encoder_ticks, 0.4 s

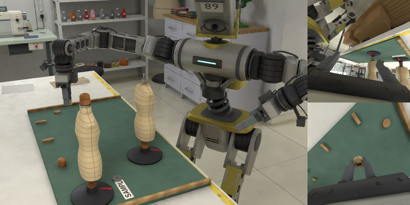R joints 121 79 -116 97 -84 94 72, 397 -447 117, 0 0 -100, -82 -57 0, 26. L joints 92 101 -87 134 -45 68 -63, 265 221 158, 1 -74 -67, 100 1 1, 105. Torso joints 382. Base. Camera 1236 532 613, -77 -52 -38, -56 83 0
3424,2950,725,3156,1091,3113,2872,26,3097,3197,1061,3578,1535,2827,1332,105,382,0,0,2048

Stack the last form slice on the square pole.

3439,2897,770,3216,1133,3152,2786,1,3097,3198,1061,3578,1535,2827,1332,105,382,0,0,2048
